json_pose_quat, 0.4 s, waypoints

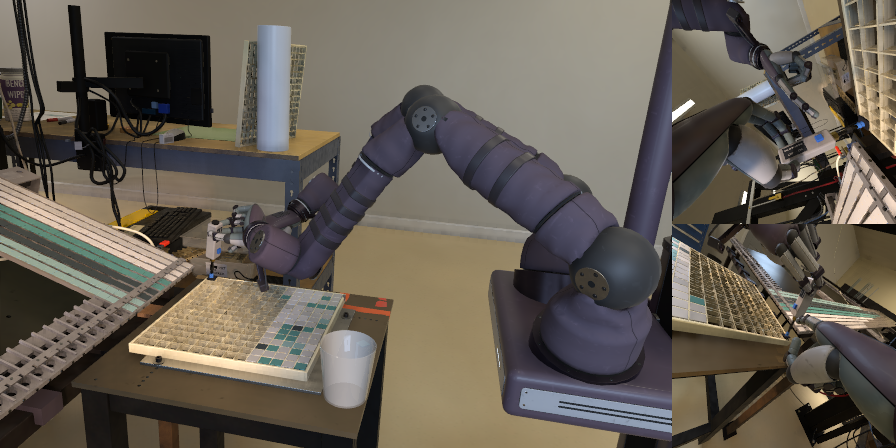R 724 -228 24, 22 26 -94, 61 71 34, 0, tips 26 84 93, 27 159 110, 5 31 67, -8 30 61, -22 30 56. L 787 -93 150, 95 -27 -15, 25 96 -12, 23, tips 16 -22 140, 25 -60 141, 6 -60 140, -9 -36 58, -23 -35 52. Camera 307 973 526, 19 -94 -29, -98 -21 5
{"right": {"position": [0.724, -0.228, 0.024], "rotation": [0.060, 0.340, 0.924, 0.164], "gripper": 0.000, "thumb": [0.026, 0.084, 0.093], "index": [0.027, 0.159, 0.110], "middle": [0.005, 0.031, 0.067], "ring": [-0.008, 0.030, 0.061], "little": [-0.022, 0.030, 0.056]}, "left": {"position": [0.787, -0.093, 0.150], "rotation": [0.641, 0.058, 0.754, -0.130], "gripper": 0.023, "thumb": [0.016, -0.022, 0.140], "index": [0.025, -0.060, 0.141], "middle": [0.006, -0.060, 0.140], "ring": [-0.009, -0.036, 0.058], "little": [-0.023, -0.035, 0.052]}}

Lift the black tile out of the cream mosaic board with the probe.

{"right": {"thumb": [0.026, 0.084, 0.092]}, "left": {"position": [0.799, -0.104, 0.153], "rotation": [0.600, 0.084, 0.790, -0.095], "gripper": 0.008, "thumb": [0.017, -0.039, 0.136], "index": [0.023, -0.052, 0.138], "middle": [0.006, -0.052, 0.138], "ring": [-0.009, -0.037, 0.058]}}
